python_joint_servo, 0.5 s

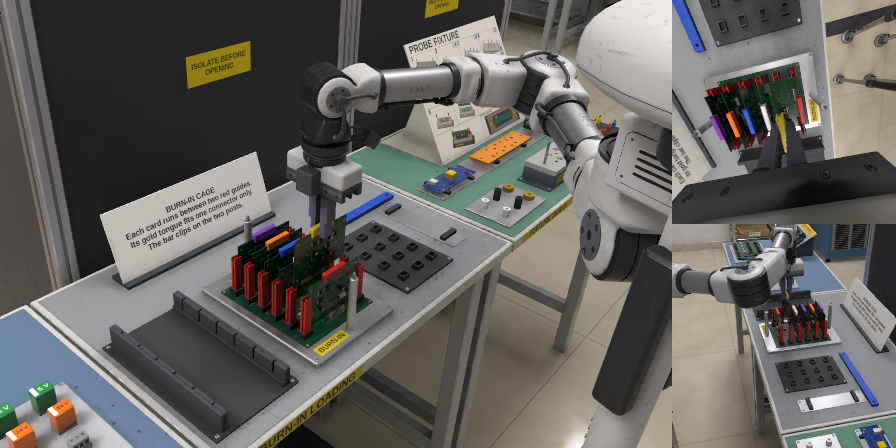R joints 34 98 -83 116 -80 93 -22, 632 183 176, 0 0 -100, -96 -27 0, 8. Torso joints 640. Base. Camera -121 686 737, 70 -49 -52, -55 -83 5
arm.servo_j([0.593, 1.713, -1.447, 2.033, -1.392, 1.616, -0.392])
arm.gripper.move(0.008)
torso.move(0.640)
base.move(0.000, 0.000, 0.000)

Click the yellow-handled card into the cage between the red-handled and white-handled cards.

arm.servo_j([0.589, 1.695, -1.479, 2.037, -1.423, 1.595, -0.389])
arm.gripper.move(0.000)
